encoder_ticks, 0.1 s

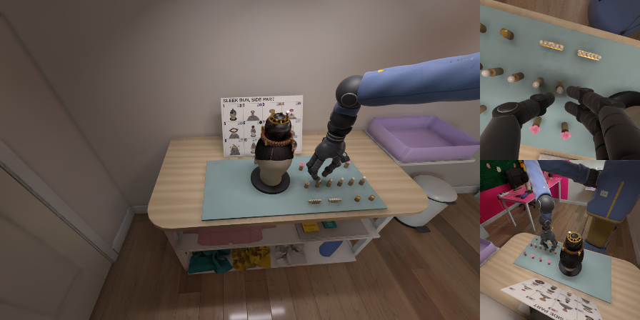R joints 114 34 -125 106 -65 13 43, 755 -208 85, 0 0 -100, -43 90 0, 18, tips 0 -21 176, 15 20 178, -15 20 178. Torso joints 584. Base. Camera 139 12 658, 73 15 -66, 20 -98 0
3342,2440,627,3255,1310,2194,2538,18,0,-21,176,15,20,178,-15,20,178,584,0,0,2048

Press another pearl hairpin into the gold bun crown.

3336,2440,626,3252,1313,2190,2535,18,0,-20,176,15,20,178,-15,20,178,584,0,0,2048
